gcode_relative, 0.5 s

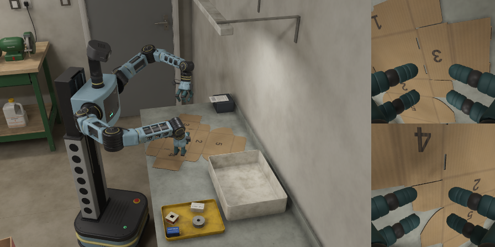R 542 -129 75, 2 45 -89, 4 89 45, 32, tips 19 -24 110, 19 24 109, -19 24 109, -19 -24 109. L 468 248 131, -4 -32 -95, 27 91 -32, 31, tips 19 24 109, 19 -24 109, -19 -24 109, -19 24 109. Base. Camera 903 -1667 1222, -18 83 -53, 98 20 -2

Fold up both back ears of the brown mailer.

T1 G91 G1 X29.5 Y-1.1 Z-21.9 A2.1 B0.3 C-0.4 S33.4
T2 G91 G1 X104.0 Y-19.1 Z-63.7 A-8.1 B2.7 C5.1 S34.0
T2 M100 (index) 0.0 -0.9 -0.1
T2 M100 (middle) 0.0 -1.0 -0.1
